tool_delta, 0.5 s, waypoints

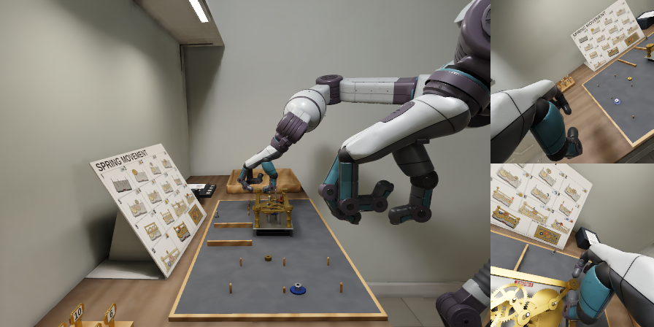R 39 270 1014, 0 100 0, -92 0 39, 17, tips 24 32 133, 28 84 135, 9 55 89. L 167 148 374, 0 100 0, 99 0 -11, 19, tips 25 -31 133, 25 -85 136, 9 -55 92. Base. Camera 357, 0 16 99, 100 3 0

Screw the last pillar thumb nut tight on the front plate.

R501502498500500471498t500502500i498499500m500499503 L500500500500500500499t500500500i500500500m500500499 B500500500
